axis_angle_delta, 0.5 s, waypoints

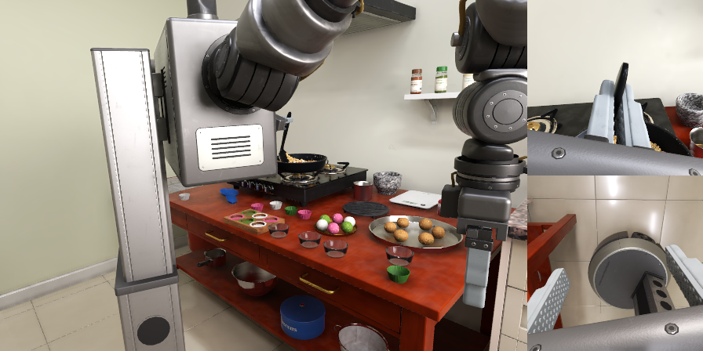R 280 -462 224, 1 1 -100, -82 -57 -1, 92. L 527 603 376, 92 38 0, 36 -88 -32, 5. Base. Camera -104 -727 451, 34 91 -21, 93 -36 -4

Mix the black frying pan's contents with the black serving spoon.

right position: 0.0 0.0 0.0
left position: 5.8 0.2 -0.3; rotation: -0.28 -0.94 -0.18 0.2; gripper: 0.1
base: 0.0 0.0 0.0
